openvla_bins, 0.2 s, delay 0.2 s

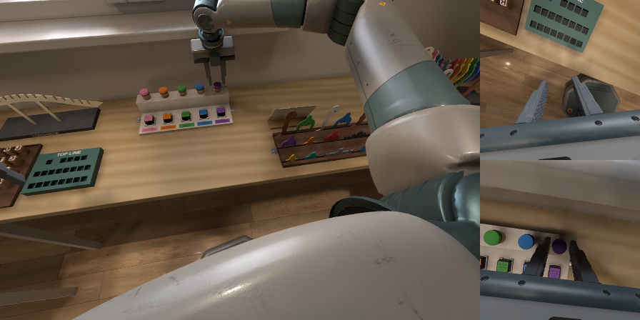R -90 -307 706, -5 25 97, 99 -14 8, 39. L -510 57 388, 0 52 85, 77 -54 33, 50. Base. Camera 548, 0 -53 -85

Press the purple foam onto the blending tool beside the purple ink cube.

128 128 128 128 128 128 78 128 128 128 128 128 128 99 128 128 128
